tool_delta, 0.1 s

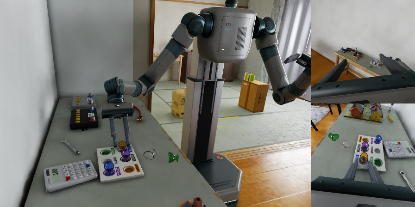R -116 415 727, 22 71 -67, -95 0 -31, 38. L 584 115 818, -76 7 -65, -61 -43 67, 128. Camera 443, 1 32 95, 100 -4 0

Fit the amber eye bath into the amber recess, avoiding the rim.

R500500500500500500497 L500500500500500500500
